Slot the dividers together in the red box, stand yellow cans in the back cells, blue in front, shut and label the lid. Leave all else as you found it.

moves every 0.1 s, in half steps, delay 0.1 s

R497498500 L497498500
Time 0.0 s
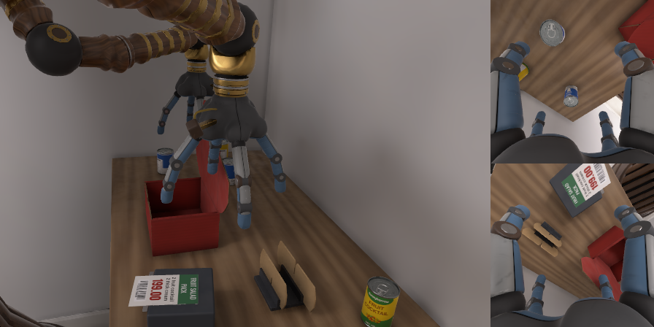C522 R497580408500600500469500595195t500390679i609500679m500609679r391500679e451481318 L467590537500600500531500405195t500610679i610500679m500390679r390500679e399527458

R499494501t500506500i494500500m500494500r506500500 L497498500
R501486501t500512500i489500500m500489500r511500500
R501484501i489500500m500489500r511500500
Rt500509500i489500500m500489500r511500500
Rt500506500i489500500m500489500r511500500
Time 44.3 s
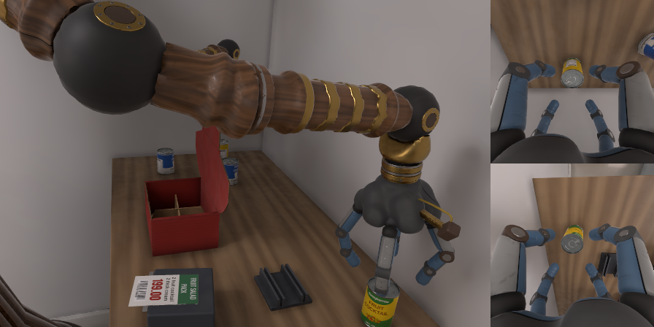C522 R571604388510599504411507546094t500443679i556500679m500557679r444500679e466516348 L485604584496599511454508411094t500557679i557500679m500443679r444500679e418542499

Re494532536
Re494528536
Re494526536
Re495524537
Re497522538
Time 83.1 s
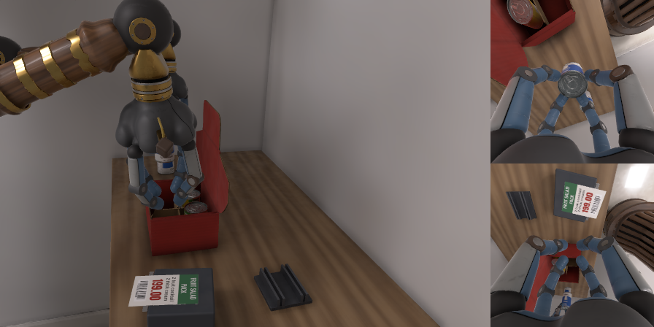C522 R472578401506599515411498546032t500474679i525500679m500525678r474500679e368545377 L446589515499600493416495445050t500545679i543500679m500476678r475500678e349538491

R565472559509500508500 L502496446499536501500
R562486568509500508500 L511498445500536500500
R561494575507500510500 L514498445500536500500
R558498578507498510500 L514498445499536501500
R554498574507498507500 L514496445497536500500
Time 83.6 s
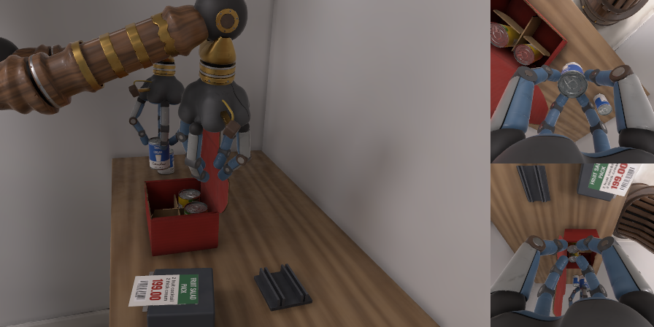C522 R492573422493597522411484544032t500474679i525500679m500525678r474500679e398531382 L449589498496600494402495481050t500545679i543500679m500476678r475500678e349538488

R531498546 L514496445499538499500
L513496443500536500500
L513494440500536500500
R494498497501502499500 L514494442499536499500
L514498445499536499500
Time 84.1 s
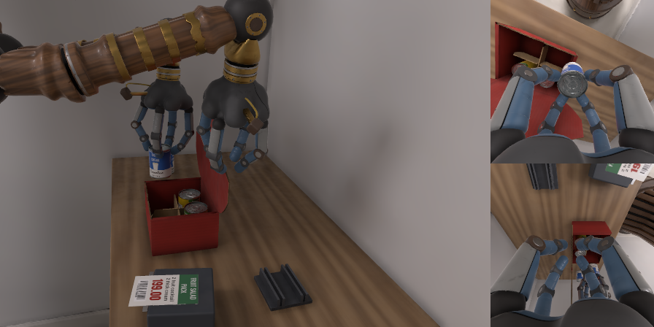C522 R496573428492597524412482543032t500474679i525500679m500525678r474500679e403528384 L453589484494600496401495513050t500545679i543500679m500476678r475500678e353536486

L514500445500536500500
L516496446499536499500
L514496450499534499500
L505496469500520500500i481503493m503512494
R496496502
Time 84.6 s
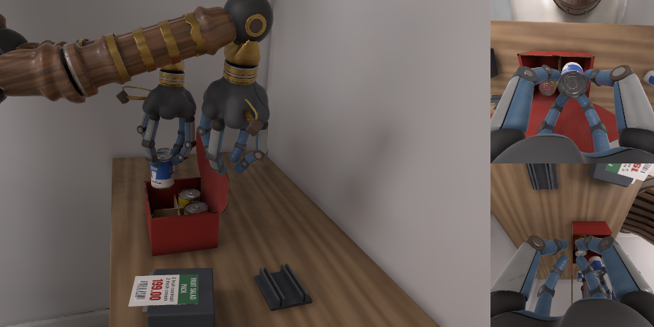C522 R497573427492597524412482544032t500474679i525500679m500525678r474500679e403528384 L457589469493600498411495545050t500545679i543500679m500476678r475500678e359532482

L496498502499500499500
L497498503
hold
hold
L499520501500502500500
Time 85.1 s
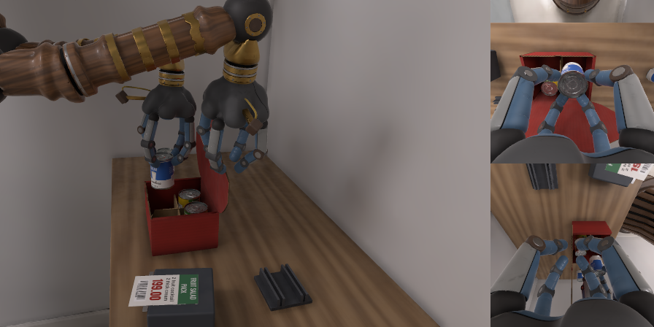C522 R497573428492597524412482544032t500474679i525500679m500525678r474500679e403528384 L457589469494600498411495546050t500545679i543500679m500476678r475500678e358532482

L499544501
L497556503
L497556503500500500500
L496556502
L497554500
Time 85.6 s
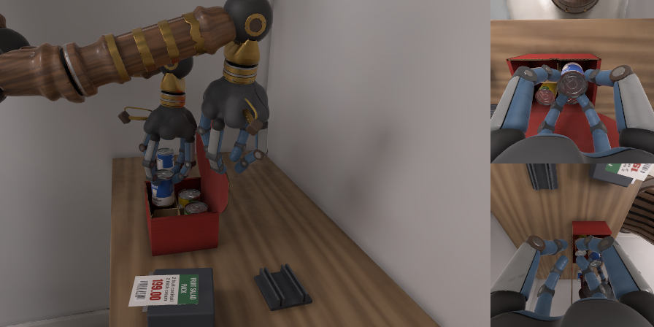C522 R497573427492597524412482544032t500474679i525500679m500525678r474500679e403528384 L458602469493600498412494546050t500545679i543500679m500476678r475500678e358532482

L497550500
L499542501
L499530501
L499520501
L497508500
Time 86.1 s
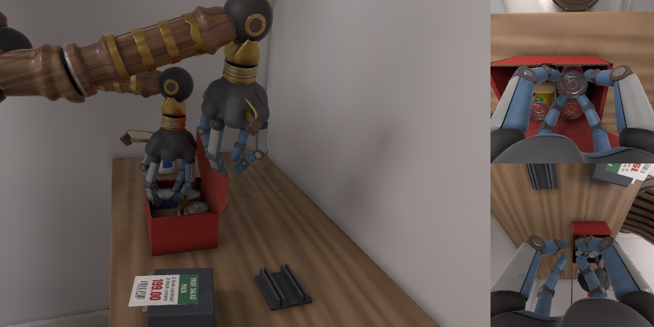C522 R497573427492597524412482544032t500474679i525500679m500525678r474500679e403528384 L458615468493600498412494546050t500545679i543500679m500476678r475500678e359532482

hold
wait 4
L497498503
hold
L497496503
Lt500485494i481504493m503511495r510504495
